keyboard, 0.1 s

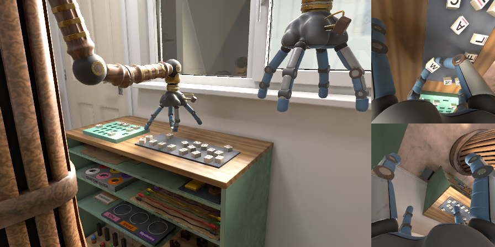R 274 99 577, 0 100 0, -69 0 73, 195, tips 0 -110 179, 109 0 179, 0 109 179, -109 0 179. L -61 346 1201, 0 100 0, 30 0 -95, 29, tips 0 23 179, 135 0 166, 0 -25 179, -136 0 166. Base. Camera 419, 0 26 96, 100 1 0

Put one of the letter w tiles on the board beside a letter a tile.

L> a24 r1 w16 q8 x15
